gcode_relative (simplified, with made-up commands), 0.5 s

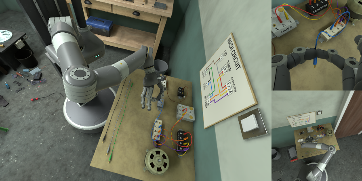R 602 199 113, 72 -20 -67, -20 -98 8, 0, tips 0 -12 158, 30 94 176, 0 6 160, -30 94 176. Base. Camera 706 -200 760, -31 45 -84, 71 70 11

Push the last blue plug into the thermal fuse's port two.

G91 G1 X28.6 Y34.4 Z3.9 A-3.7 B-19.0 C4.2 S0.0
M100 (thumb) 0.0 -0.3 1.0
M100 (middle) 0.0 0.0 0.1
